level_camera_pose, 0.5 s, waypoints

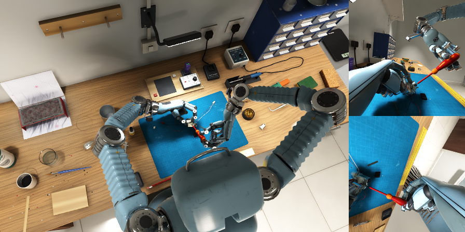R 205 1040 318, -96 23 -15, 27 65 -71, 14, tips 15 72 126, 24 103 127, 7 104 127, -10 65 57, -22 62 51. L 157 1135 424, 51 64 -58, -84 20 -51, 16, tips 14 -73 127, 27 -104 127, 8 -107 128, -9 -64 58, -22 -62 51. Camera 1187, 7 93 36, 100 -8 0
R551760329404523485527565429014t500500500i500500500m500500500r500500500l500500500 L539784356551564442416520449016t500500500i500500500m500500500r500500500l500500500

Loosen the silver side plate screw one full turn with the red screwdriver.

R551761329401500512491562422001t502515495i499490497m499491497l501500500 L540784356551564442416520449001t503484494i498509498m499511497l501500500
